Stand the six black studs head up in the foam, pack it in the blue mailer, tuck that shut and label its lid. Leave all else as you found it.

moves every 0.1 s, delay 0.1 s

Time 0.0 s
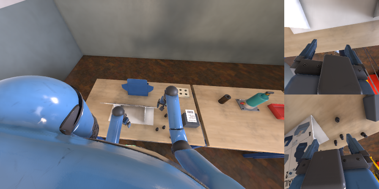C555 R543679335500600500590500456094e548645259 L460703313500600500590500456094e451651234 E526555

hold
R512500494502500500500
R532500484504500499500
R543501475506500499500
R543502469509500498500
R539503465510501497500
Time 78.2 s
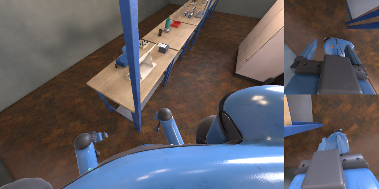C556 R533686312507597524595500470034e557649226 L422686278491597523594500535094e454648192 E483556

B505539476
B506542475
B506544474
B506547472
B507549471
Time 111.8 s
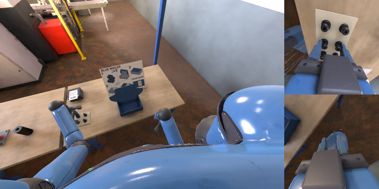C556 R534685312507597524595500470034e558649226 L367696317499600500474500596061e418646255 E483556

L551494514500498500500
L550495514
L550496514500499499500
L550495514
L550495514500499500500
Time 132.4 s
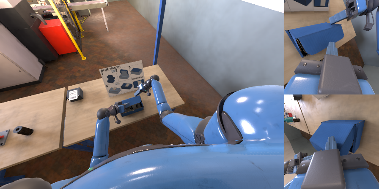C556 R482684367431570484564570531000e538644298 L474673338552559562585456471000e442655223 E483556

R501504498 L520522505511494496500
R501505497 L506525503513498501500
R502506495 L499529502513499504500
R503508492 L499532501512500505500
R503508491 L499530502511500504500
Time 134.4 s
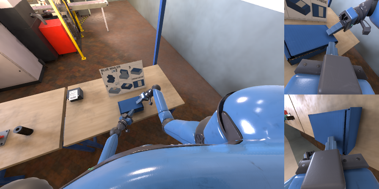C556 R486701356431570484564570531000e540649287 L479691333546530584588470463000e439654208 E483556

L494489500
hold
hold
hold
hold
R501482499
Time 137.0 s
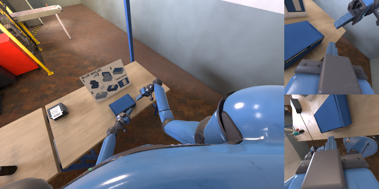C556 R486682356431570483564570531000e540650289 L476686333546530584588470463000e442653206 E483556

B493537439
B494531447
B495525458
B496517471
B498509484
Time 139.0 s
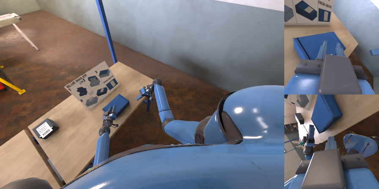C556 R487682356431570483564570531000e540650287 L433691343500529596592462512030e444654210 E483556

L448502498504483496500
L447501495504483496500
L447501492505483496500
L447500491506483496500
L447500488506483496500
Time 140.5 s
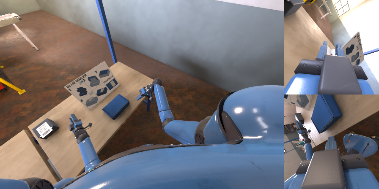C556 R487682356431570483564570531000e540650287 L352691319432502573545423545030e443655224 E483556

L460505469514493492500
L464507469514494491500
L467508469514495490500
L470508470513496489500
L472509470513496489500
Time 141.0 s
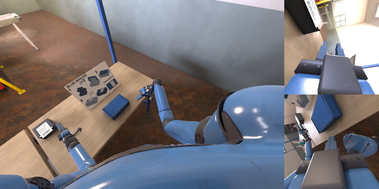C556 R487682356431570483564570531000e540650287 L332695302424497565527407527030e436655229 E483556

L475511471513496489500
L477512473512497489500
L480512474512498488500
L483511476512498489500
L490507485507499493500
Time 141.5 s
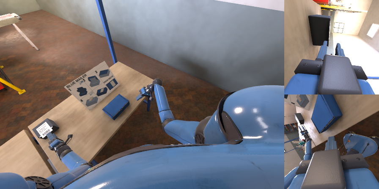C556 R487682356431570483564570531000e540650287 L319701287420499560504400504030e427654231 E483556

hold
hold
L500499500
L498499501
L489500507
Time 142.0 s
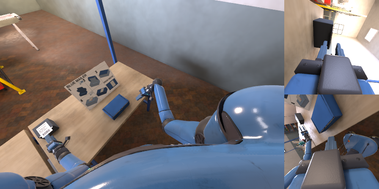C556 R486682356431570483564570531000e540650287 L317702285420500560500400500030e424653231 E483556

L480502513500499500500
L479502513
L484501511
L491499507
hold
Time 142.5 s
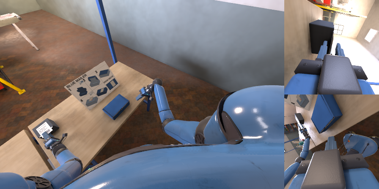C556 R487682355431570483564570531000e541650287 L308703291419500559501400500030e412649236 E483556

hold
L501500499500500500470
hold
hold
hold
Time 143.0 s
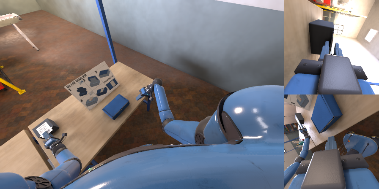C556 R487682356431570483564570531000e540650287 L308703291419500559500400500013e411649236 E483556

hold
L500499500
hold
hold
hold
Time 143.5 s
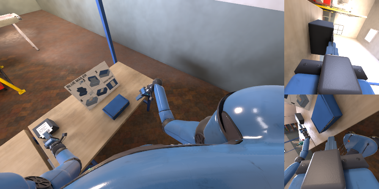C556 R487682356431570483564570531000e540650287 L308703291419500559500400500000e411649236 E483556

R484490502505497496540 L501494499
R469481505510494491540 L503486498
R463479506512492490540 L506480496
R462481506512492490540 L509475496
R461484506512493490536 L522475505
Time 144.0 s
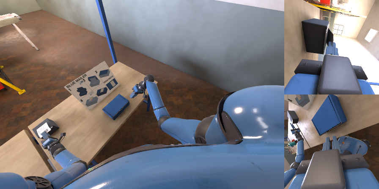C556 R474675358442580488569556546018e535648290 L310696290419500559500400500000e419652233 E483556

R460487506512493490500 L537480516500501499500
R460491507512492490500 L546487521
R460495507512493491500 L547492522500500500500
R463499506510494492500 L542495520499500500500
R468503505509494493500 L536496517
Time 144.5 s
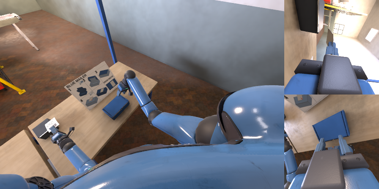C556 R451670361459591500569531565046e519641297 L331688299419502559499400501000e439655226 E483556

R471504505509495493500 L533497516
R473506505508495493500 L533498516500501500500
R473508505508495494500 L533498516
R473509505508496494500 L535498516
R474509505508496494500 L539498519500500499500
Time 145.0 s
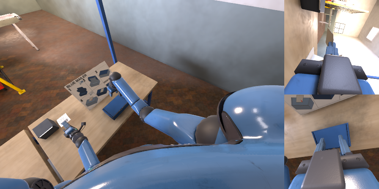C556 R435674365471595511565511575046e507634300 L350687308420503560498400502000e448655220 E483556

R476509504508495494500 L544499521
R486506502505497496500 L547500522499501499500
R496501501 L548501522
L549500523
L549500524499500499500
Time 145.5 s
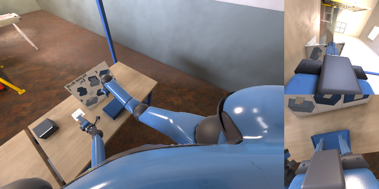C556 R427677366478596518561499579046e499628301 L375687319420505560496400503000e447654214 E483556

L549501524
L548501524
L547502523500501499500
L548502523
L549503524500501499500
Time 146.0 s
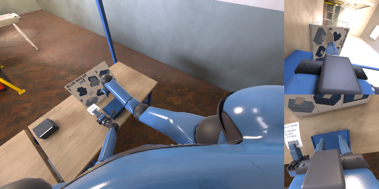C556 R427677366477596518561499579046e499628301 L402688331421507560495400505000e442655220 E483556

L549503525
L548504524499500499500
L548505524
L548505524
L546505523500501499500
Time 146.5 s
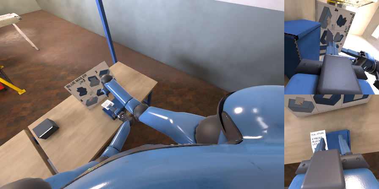C556 R427677366477596518561499579046e498628301 L430691344421509561494400506000e447654238 E483556

L541505520
L532504516
L518501509499500499500
hold
hold
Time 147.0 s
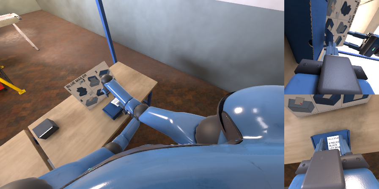C556 R427677366477596518561500579046e498628300 L446692352421510561493400507000e458649254 E483556

hold
L500500500
hold
hold
hold
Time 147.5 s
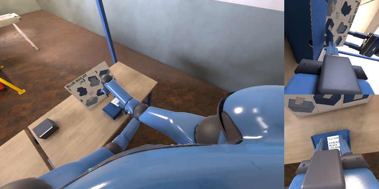C556 R427677366477596518561499579046e498628301 L446693352421510561492401507000e459649254 E483556

hold
hold
R503514500 L498504497
R505528500 L497510496
R505535499 L498513497
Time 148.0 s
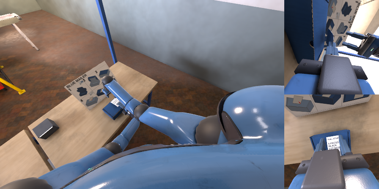C556 R428682366478596518561499579046e499628301 L446694351421510561492401507000e459649254 E483556

R502535500 L500513499
R500533500 L500511500500501500500
R500528500 L500508500
R500521500 L500505499
R500514500
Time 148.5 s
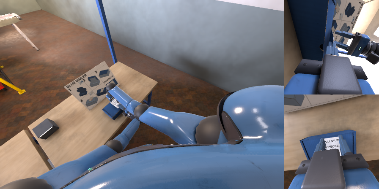C556 R429699366477596518561500579046e499628301 L445700351422510562493400507000e460647257 E483556

R500509500
R500507499 L500499500500500500514
R500505499 L500499500500500500509
hold
R500503500
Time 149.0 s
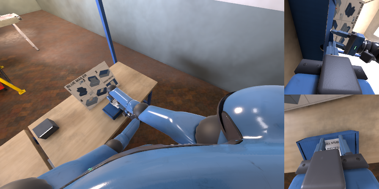C556 R429703366477596518561500579046e498627302 L445700351422510562492401507000e460647258 E483556

hold
hold
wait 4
L500501501
hold
hold
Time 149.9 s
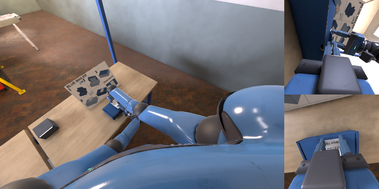C556 R429703366477596518561500579046e498627302 L445700351422510562493401507008e460647258 E483556

hold
L503500498
L506499496
L508499494
R501502500 L510499492
